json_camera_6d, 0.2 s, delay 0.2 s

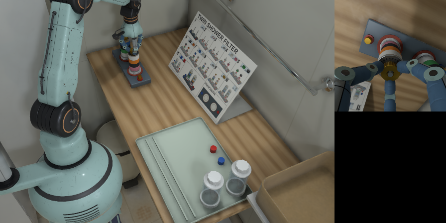R -151 -275 1505, -1 66 75, -31 -71 63, 23, tips 0 -20 146, 17 10 146, -17 9 146. Base. Camera 1950, 1 -66 -75
{"arm": {"position": [-0.151, -0.275, 1.505], "rotation": [-0.950, 0.226, -0.214, -0.311, -0.715, 0.627], "gripper": 0.023, "thumb": [0.000, -0.020, 0.146], "index": [0.017, 0.010, 0.146], "middle": [-0.017, 0.009, 0.146]}, "base": [0.000, 0.000, 0.000]}

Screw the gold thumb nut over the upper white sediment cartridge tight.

{"arm": {"position": [-0.151, -0.276, 1.504], "rotation": [-0.836, -0.415, 0.358, 0.548, -0.625, 0.556], "gripper": 0.008, "thumb": [0.000, -0.004, 0.138], "index": [-0.002, -0.002, 0.135], "middle": [0.001, -0.002, 0.135]}, "base": [0.000, 0.000, 0.000]}
